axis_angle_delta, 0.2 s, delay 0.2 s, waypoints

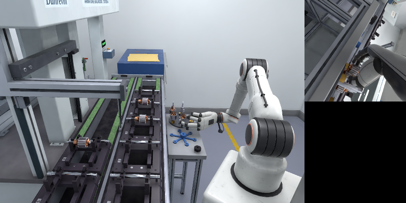R 526 -335 838, 99 9 -7, -9 100 2, 55, tips 21 28 176, 34 105 178, 9 105 178, -14 58 89, -31 57 80. Base. Camera 50 650 1494, 53 -72 -44, -80 -60 1

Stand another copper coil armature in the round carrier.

position: -3.3 0.7 2.5; gripper: 5.6; thumb: 0.0 -0.1 0.0; index: 0.0 0.0 0.0; middle: 0.0 0.1 0.0; ring: 0.0 0.0 0.4; little: 0.0 0.0 0.3
base: 0.0 0.0 0.0
